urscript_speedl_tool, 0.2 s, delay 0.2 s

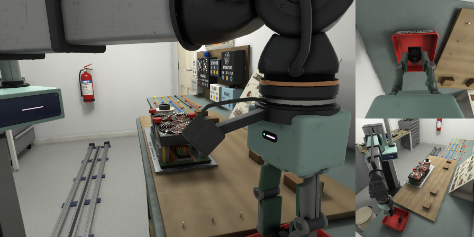R 105 179 215, 0 100 0, -34 0 94, 32. Base. Camera 276, -1 24 97, 100 3 0

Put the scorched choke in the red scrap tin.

speedl(in_tool([0.000, 0.001, 0.093, 0.00, 0.00, 0.00]), a=5)
rq_move(200)
set_base([0.000, 0.000, 0.00])
